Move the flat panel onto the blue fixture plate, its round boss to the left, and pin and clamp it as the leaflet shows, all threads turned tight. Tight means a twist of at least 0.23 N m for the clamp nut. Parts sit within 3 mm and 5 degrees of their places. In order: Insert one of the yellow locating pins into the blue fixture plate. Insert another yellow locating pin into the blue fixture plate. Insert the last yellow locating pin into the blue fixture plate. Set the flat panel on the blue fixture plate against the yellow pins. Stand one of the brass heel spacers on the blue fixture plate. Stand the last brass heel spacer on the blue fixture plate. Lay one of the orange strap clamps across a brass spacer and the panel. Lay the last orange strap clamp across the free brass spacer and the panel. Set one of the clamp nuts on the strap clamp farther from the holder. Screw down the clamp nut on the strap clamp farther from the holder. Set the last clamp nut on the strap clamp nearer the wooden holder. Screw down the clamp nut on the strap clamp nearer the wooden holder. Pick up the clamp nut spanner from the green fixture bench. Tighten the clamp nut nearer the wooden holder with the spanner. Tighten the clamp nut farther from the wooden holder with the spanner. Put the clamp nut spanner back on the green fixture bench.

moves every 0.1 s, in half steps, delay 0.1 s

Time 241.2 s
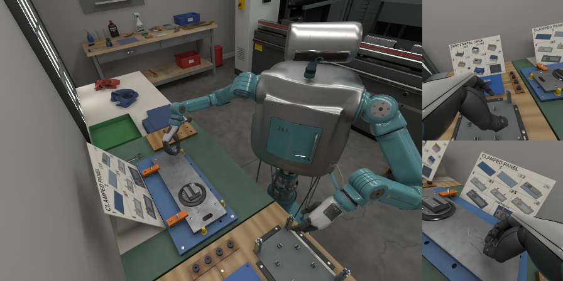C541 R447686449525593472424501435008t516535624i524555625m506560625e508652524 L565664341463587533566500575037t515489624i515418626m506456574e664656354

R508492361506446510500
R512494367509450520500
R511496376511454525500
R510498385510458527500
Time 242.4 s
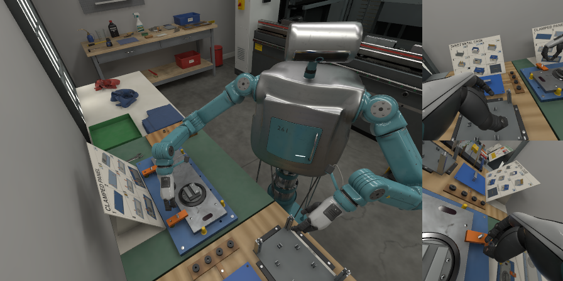C541 R453686374496600501505501400008t516535624i524555625m505560625e475651464 L565664341463587533566500575037t515489624i515418626m506456574e664655354

R502512469498494503500
R500506484t498511497i499498499m500492497
hold
R500500500
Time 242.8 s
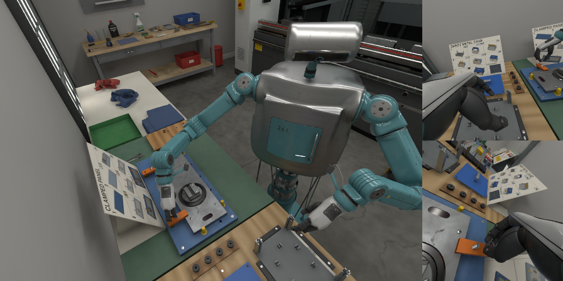C541 R454688366494600500510501401008t515535624i524556625m505560625e477651456 L564664341463587533566500575037t515489624i515418626m506456574e664655354

Rt499511496
hold
hold
hold
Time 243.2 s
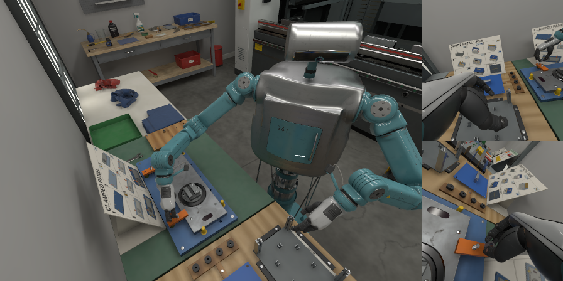C541 R454688366494600500510500400009t515535624i523556625m506560625e477651456 L565664341462587533566500575037t515489624i515418626m506456574e664655354

R509502505499500497500
R517502510
R521506512499500495500
R517510510498500492500
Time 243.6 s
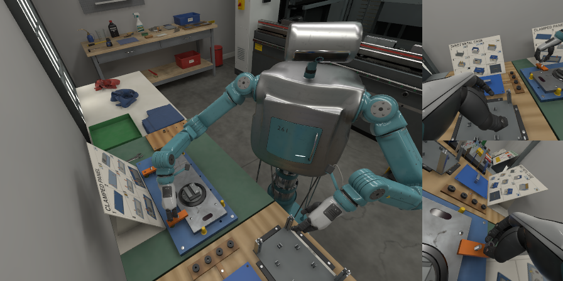C541 R456689367495600499510500400009t515535624i523556625m506560625e477652458 L564664341463587533566500575037t515489624i515418626m506456574e664655354

R509518508
R503522502
R502522501
R500516500
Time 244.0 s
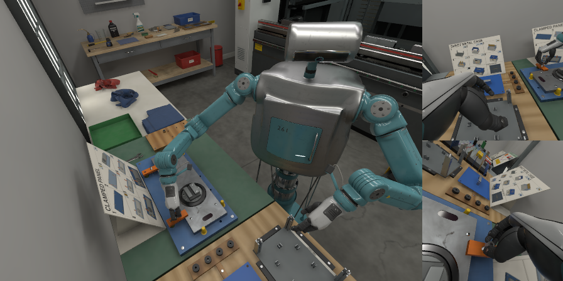C541 R458692369498600498510498401009t515535624i523556625m506560625e478654460 L565664341463587533566500575037t515489624i515418626m506456574e664655354

R500508500
hold
hold
R500502500502538497500t499510497i500498500m500491496
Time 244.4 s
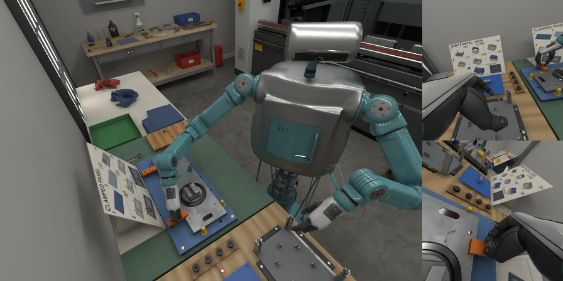C541 R458694369498600498510498401009t515535624i523556625m506560625e478654460 L565664341463587533566500575037t515489624i515418626m506456574e664655354

R500502500505576496500t499509497m500492496
R502502501504594498500
R502502501501598498500i499498499m500491496
R502502501500598500500t500510497i499497499m500489496
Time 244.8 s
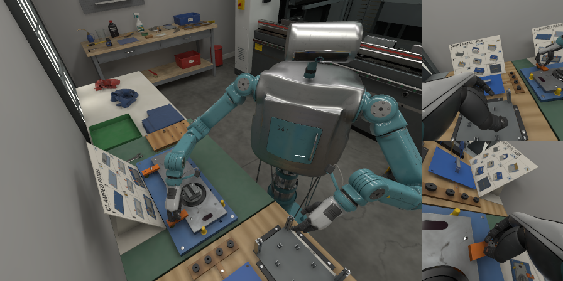C541 R458694369500600500468501405009t514535624i524556625m506561625e481658461 L565664341463587533566500575037t515489624i515418626m506456574e664655354

R501502503502598501500
R502502504502598501500m500490496
R502502504502598501500t500509497
R502502504503598499500
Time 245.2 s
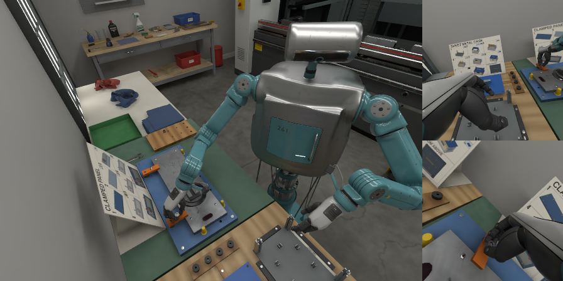C541 R458694368500600499410500457009t515536623i524557626m506562626e492665448 L564664341463587533566500575037t515489624i515418626m506456574e664655354

R504504505503598499500
R505504503503598499500
R505502503503596499500
R507502504503596499500
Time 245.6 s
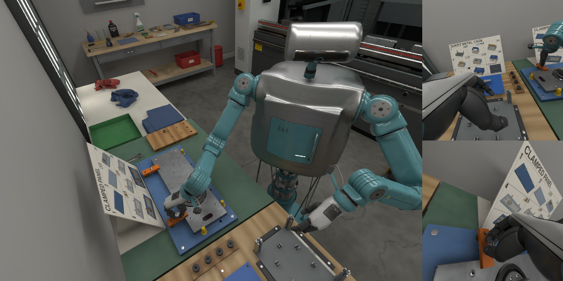C541 R458694368500600499401500517009t516536624i524557626m507561625e499663434 L564664341463587533566500575037t515489624i515418626m506456574e664655354

R507502504503592499500t499506498i499496498m499492496
R509502505504562498500t499502499i500499499m500497499
R510502503504522498500t499500500i500501500m500501500
R507502504501464498500t499499500m500502500
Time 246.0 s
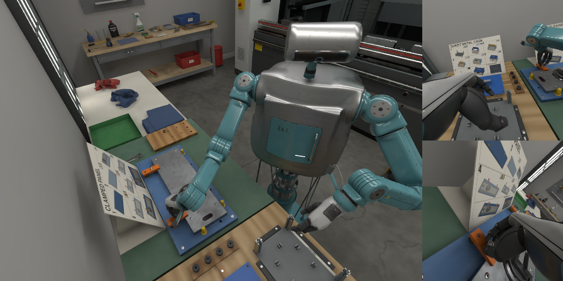C541 R457694368500600499428500569010t517535624i525558625m506561625e504653418 L564664341463587533566500575037t515489624i515418626m506456574e663655354

R505502503500416500500t499499500i499500500m500503500e479562578
R502502504500390500500t499498500i499500500m500503500
R503502502501380498500t499495500i499504499m500505500
R502502501501376498500t499495500i499505499m500502500
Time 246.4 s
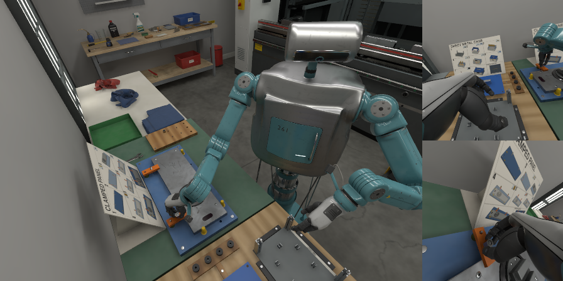C541 R458694369500600500404500529015t516533624i525562626m506564625e500661431 L565664341462587533566500575037t515489624i515418626m506456574e664655354

R502500501500376500500i499504498e443510608
R499500502498378499500
R499500502499378497500t500499500i500499500
R497498501499380497500i500499501
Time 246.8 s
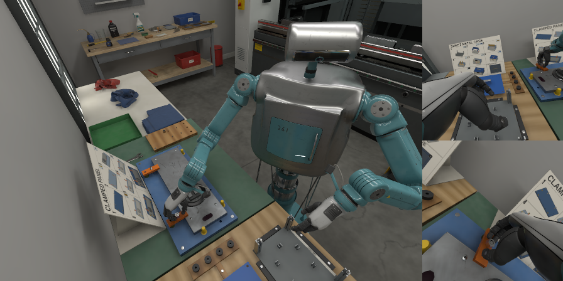C541 R459695369500600501417500444024t515528624i523568625m506567625e490665452 L565664341462587533566500575037t515489624i515418626m506456574e664655354

R498498499498382496500
R497496498497386498500
R494498499497392498500
R494498499499394497500
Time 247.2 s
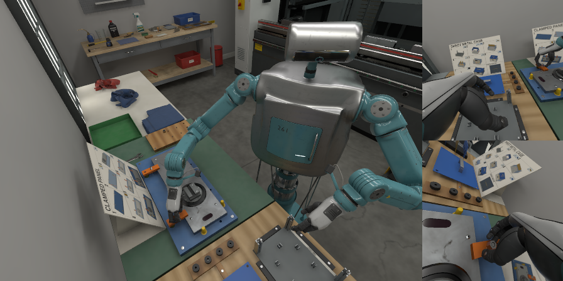C541 R459695369499600501489501401024t515528624i524567626m506567625e479656460 L565664341462587533566500575037t515489624i515418626m506456574e664655354

R497498498499390497500
R498496496497400498500t500502501i500495500m500496500
R499496497498438499500t500503501i500494500m500495500
R500498500500474500500t500504500i500494500m500495500
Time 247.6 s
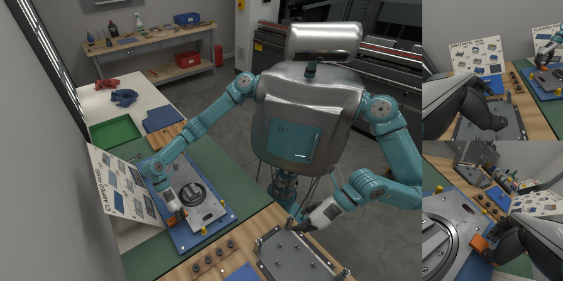C541 R458694368501600500564499423021t515529624i524564626m506564625e477645443 L564664341463587533566500575037t515489624i515418626m506456574e664655354

R499500502500492500500t500506500i500494500m500495500
Rt500501500i500494500m500495500
Ri500494500m500495500
Ri500493499m500500499
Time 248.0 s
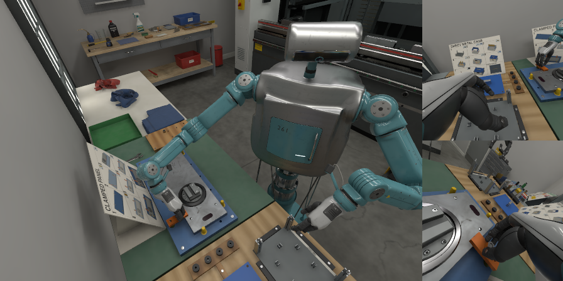C541 R458694369501600500569499428013t515531625i524558626m507560626e477645442 L564664341463587533566500575037t515489624i515418626m506456574e664655354

Rt500505499i500498499m500498499
Rt500510497i499498498m500496498
Rt501513496i499498498m499494498
R499502502t500511497i499497499
